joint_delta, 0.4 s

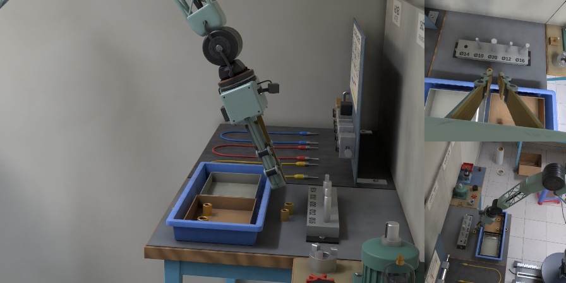R joints 3 43 104 0 9 0, 935 -51 101, 40 -2 -92, -5 -100 0, 19. Torso joints 162. Camera 974 -1686 609, -11 96 -25, 99 12 1

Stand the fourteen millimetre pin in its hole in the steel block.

R491520401506757502500
